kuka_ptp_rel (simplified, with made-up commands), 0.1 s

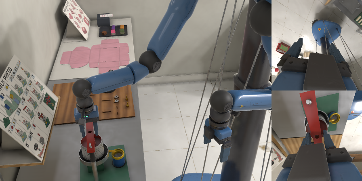R joints -10 32 64 0 -96 114, 613 -120 216, 0 0 -100, -97 25 0, 46. L joints 0 -35 141 0 -106 0, 220 215 245, 0 0 -100, 0 -100 0, 94. Torso joints 830. Base. Camera 789 906 1115, -30 -77 -57, -92 39 -5

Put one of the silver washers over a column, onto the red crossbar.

R: PTP_REL {A1 -0.02, A2 -0.22, A3 1.42, A4 0.00, A5 -1.20, A6 0.02}
